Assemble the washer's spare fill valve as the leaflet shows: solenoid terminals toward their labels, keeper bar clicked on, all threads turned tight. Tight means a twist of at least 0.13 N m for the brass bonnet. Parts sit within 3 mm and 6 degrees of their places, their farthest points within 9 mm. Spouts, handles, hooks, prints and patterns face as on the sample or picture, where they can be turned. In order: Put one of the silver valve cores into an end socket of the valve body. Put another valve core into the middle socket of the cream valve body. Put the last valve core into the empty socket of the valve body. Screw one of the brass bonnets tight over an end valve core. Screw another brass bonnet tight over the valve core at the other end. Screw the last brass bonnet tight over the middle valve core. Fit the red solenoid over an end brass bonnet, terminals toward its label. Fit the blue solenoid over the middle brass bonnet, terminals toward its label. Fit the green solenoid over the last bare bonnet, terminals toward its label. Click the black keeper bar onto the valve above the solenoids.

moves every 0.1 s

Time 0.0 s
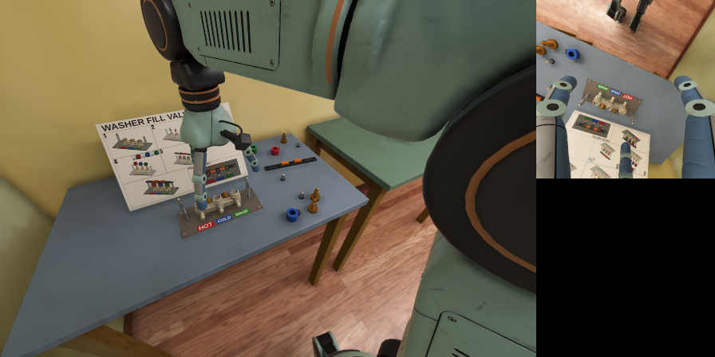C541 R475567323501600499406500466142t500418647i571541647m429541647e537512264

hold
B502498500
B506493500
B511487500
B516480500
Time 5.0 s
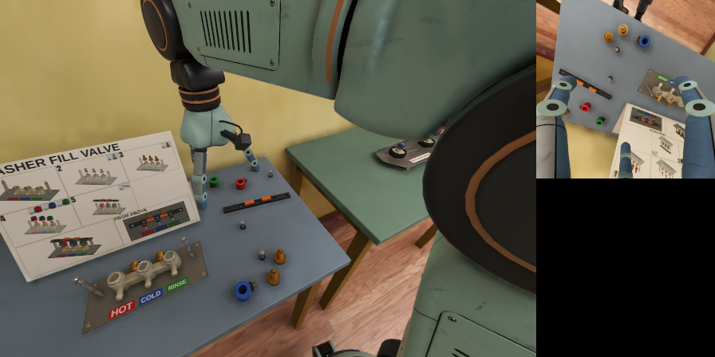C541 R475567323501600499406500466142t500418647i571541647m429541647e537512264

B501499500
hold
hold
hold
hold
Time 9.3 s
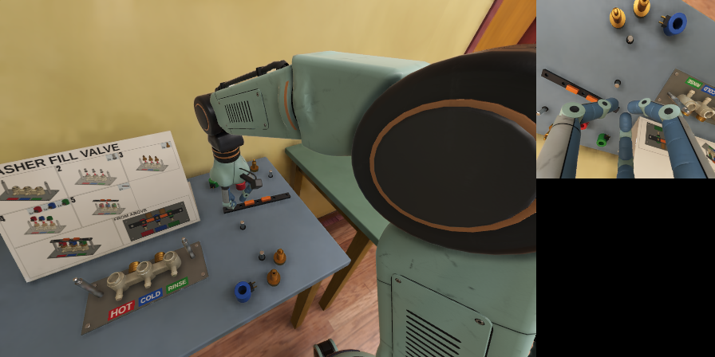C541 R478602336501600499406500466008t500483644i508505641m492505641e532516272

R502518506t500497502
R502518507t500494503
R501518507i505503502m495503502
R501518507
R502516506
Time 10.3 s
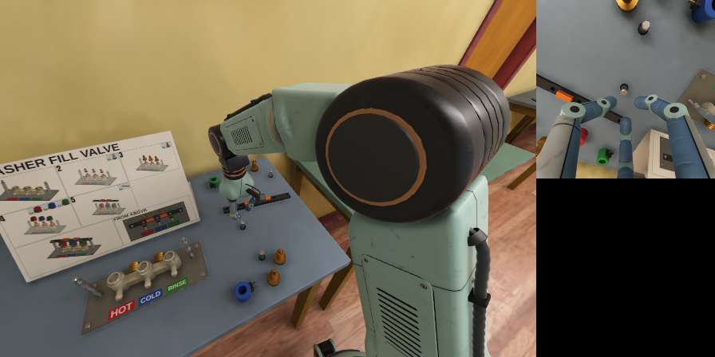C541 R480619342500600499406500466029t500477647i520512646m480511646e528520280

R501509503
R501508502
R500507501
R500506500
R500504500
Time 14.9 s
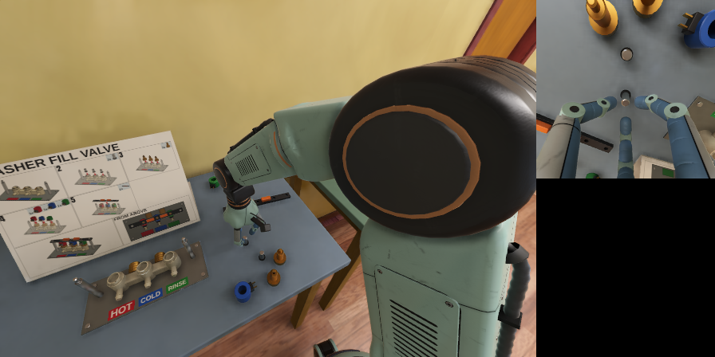C541 R483632328501600499406500466028t500478646i519511646m481511646e529518276

R500515500t500504500m504498500
R500510500t500504500i496498500m504497500
R500506500t500504500i496498500m504497500
R500503500t500504500i496498500m504497500
Rt500504500i496498500m504498500
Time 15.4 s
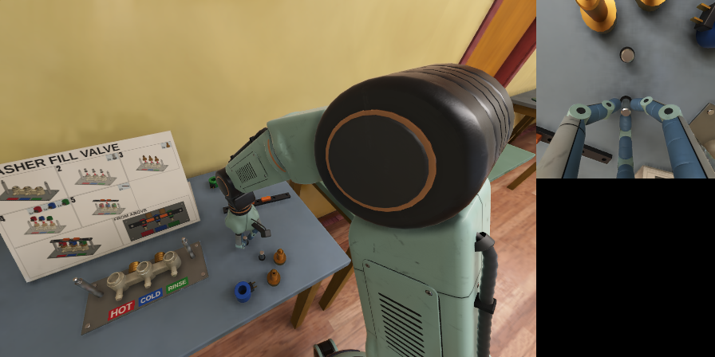C541 R483637328500600499406500466014t500485646i514508646m487507647e527519278

Rt500504500i496498500m504498500
Rt500504500i496497500m505498500
Rt500502499i497498498m503498498
Rt500505497i493495495m508495495
R500499500t500509495i488493492m512493492
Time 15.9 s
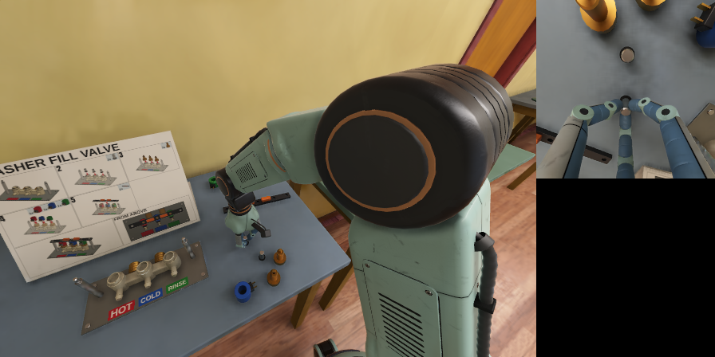C541 R483637328501600499406500466009t500487646i511506646m489506646e528519278

R500493500t500509495
R499486499
R496474497
R492464495
R483461489
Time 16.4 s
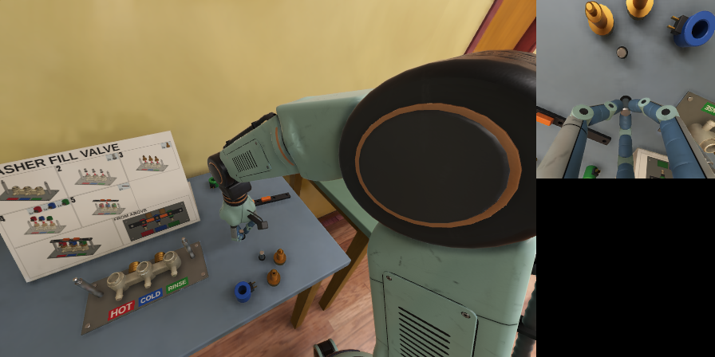C541 R481624326500600500406500466008t500487646i511506646m490506646e531516274

R475465483
R466474477
R461484473
R457492472499500501500
R457497473
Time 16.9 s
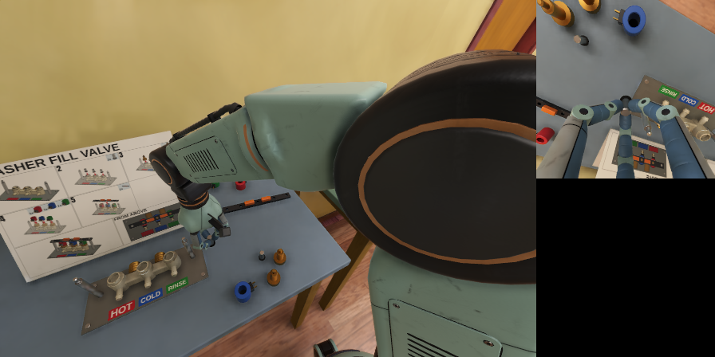C541 R461614313501600500406500466008t500487646i511506646m490506646e528516269

R455498475
R453499477
R453499480
R452499483
R451499486
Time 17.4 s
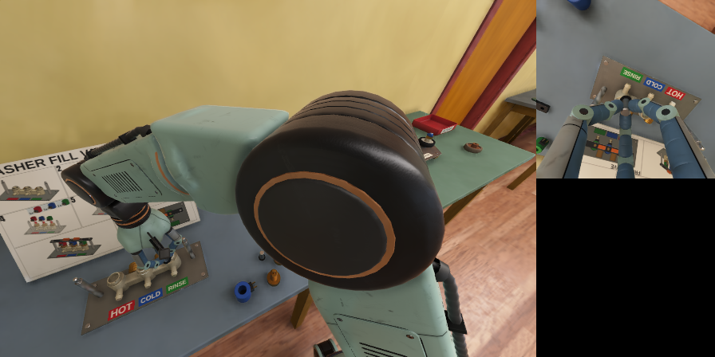C541 R435613301501600499406500466008t500487646i511506646m490506646e513522270

R450499488
R450499490
R452500492
R456503493
R462507494500501501500
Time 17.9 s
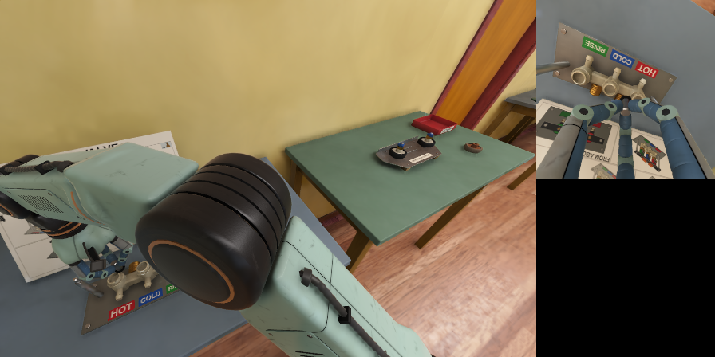C541 R409613296501600499406500466008t500487646i511506646m490506646e492536271

R473512496
R482514497
R491512499
R497509500
R499505500
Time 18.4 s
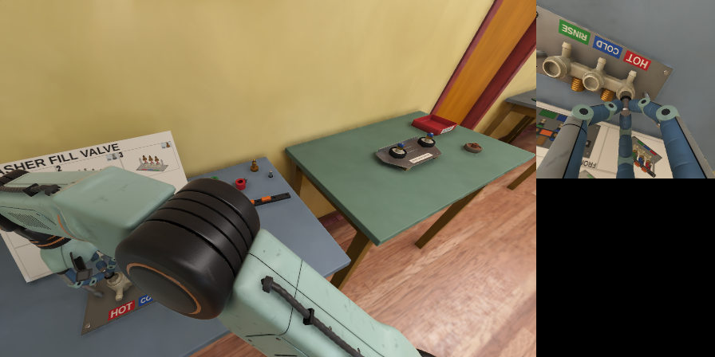C541 R402619295500600499406500467008t500487646i511506646m490506646e484544271

hold
hold
hold
R500502500
R500504501
R500508501
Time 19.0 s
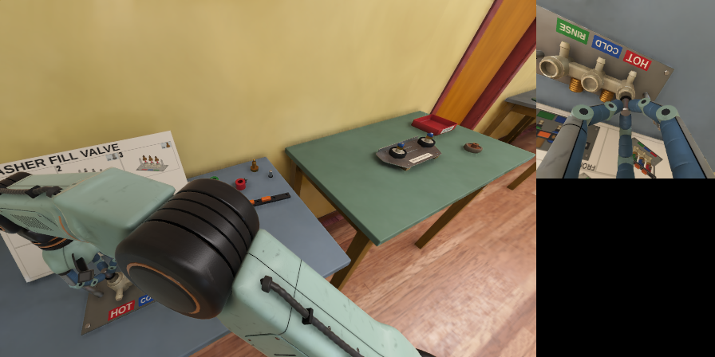C541 R402621295500600499406500467008t500487646i511506646m490506646e484544271

R500511501
R500511500
R500509500
R500506500
R500504500
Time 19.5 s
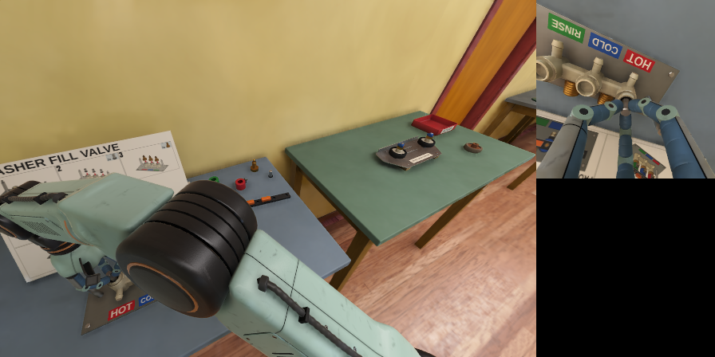C541 R402626296500600499406500467008t500487646i511506646m490506646e484545272

hold
hold
hold
R500499500t500504498i495497497m506497497
Rt500501500i499500500m501500500
Rt500498500i502501500m498501500
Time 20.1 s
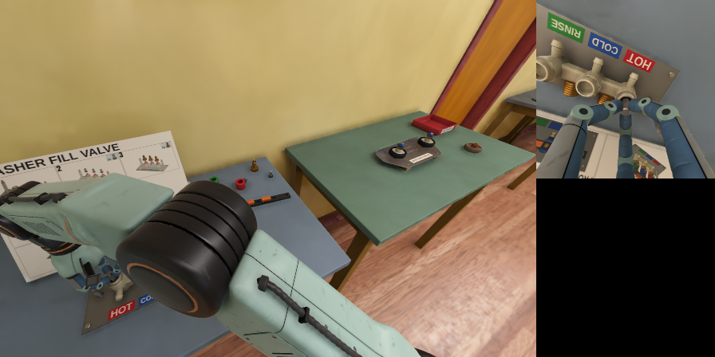C541 R402626296500600499406500467010t500487646i512507646m489506646e484545272

Rt500496500i503502500m496502500
hold
Ri502501500
R500498500t500499500m498501500
R501493500t500499500i501501500m498501500
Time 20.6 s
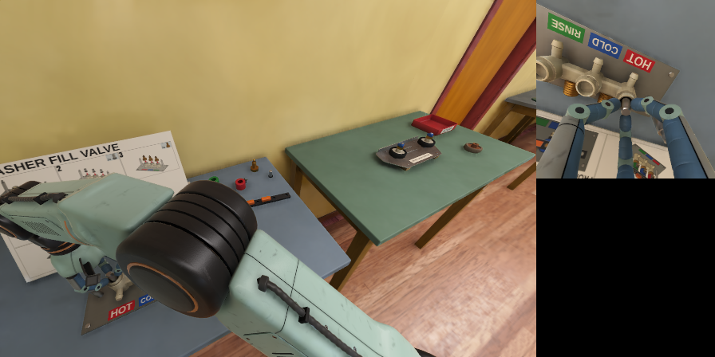C541 R402625296500600499406500467017t500483646i515509646m486508646e484545272

R505486501t500498500i501501500
R516480504
R529476507t500495500i505502500m496503500
R543480509500499499500
R551488511
